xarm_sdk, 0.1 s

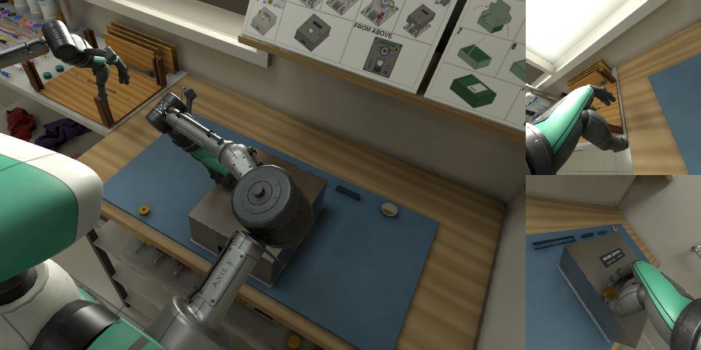R 510 -34 130, 0 -1 -100, 41 -91 1, 17, tips 15 31 124, 24 63 125, 5 61 125, -10 43 55, -22 42 51. L 584 377 170, 0 -1 -100, -97 -26 0, 79, tips 15 0 124, 24 -94 125, 7 -94 126, -10 -40 66, -22 -39 60. Base. Camera 40 -391 811, 58 32 -75, 52 -85 4
right.set_servo_cartesian([509.9, -33.6, 130.1, 179.7, 0.2, 24.5])
right.set_gripper_position(146)
right.move_thumb(15.5, 30.6, 123.9)
right.move_index(23.9, 62.8, 124.9)
right.move_middle(5.4, 61.4, 124.9)
right.move_ring(-10.4, 43.3, 55.5)
right.move_little(-21.9, 41.7, 50.7)
left.set_servo_cartesian([583.5, 377.1, 170.0, 179.9, -0.6, -74.8])
left.set_gripper_position(696)
left.move_thumb(14.5, 0.0, 124.1)
left.move_index(23.9, -93.6, 124.9)
left.move_middle(6.7, -93.7, 125.6)
left.move_ring(-9.8, -40.0, 66.1)
left.move_little(-21.7, -38.7, 59.7)
base.move(0.0, 0.0, 0.0)

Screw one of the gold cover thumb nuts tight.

right.set_servo_cartesian([509.0, -34.4, 130.6, 179.7, 0.2, 20.6])
right.set_gripper_position(17)
right.move_thumb(18.5, 52.5, 116.9)
right.move_index(21.5, 50.4, 120.8)
right.move_middle(5.4, 50.4, 120.9)
right.move_ring(-10.6, 43.7, 55.2)
right.move_little(-21.4, 41.7, 50.7)
left.set_servo_cartesian([582.7, 376.9, 170.4, 179.9, -0.6, -74.8])
left.set_gripper_position(698)
left.move_thumb(14.3, -0.3, 124.3)
left.move_index(24.0, -94.0, 125.0)
left.move_ring(-9.9, -40.3, 65.5)
left.move_little(-21.5, -38.7, 59.7)
